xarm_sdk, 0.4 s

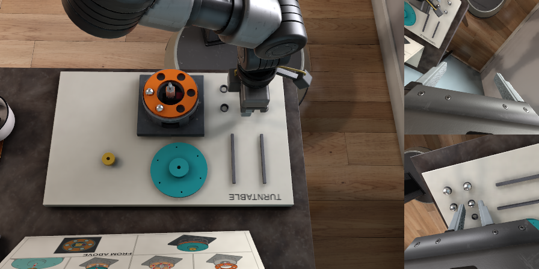R 440 -165 794, 0 0 -100, 98 -19 0, 30. L 566 79 1103, 0 0 -100, -17 98 0, 110. Camera 782 -359 1564, -35 11 -93, 21 98 3
right.set_servo_cartesian([440.2, -164.9, 793.9, -180.0, 0.3, 78.9])
right.set_gripper_position(234)
left.set_servo_cartesian([566.2, 79.1, 1103.4, -179.9, 0.0, -170.0])
left.set_gripper_position(850)

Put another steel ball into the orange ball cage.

right.set_servo_cartesian([440.4, -165.0, 785.7, -180.0, 0.3, 79.0])
left.set_servo_cartesian([566.2, 79.3, 1103.5, -179.9, 0.0, -170.0])
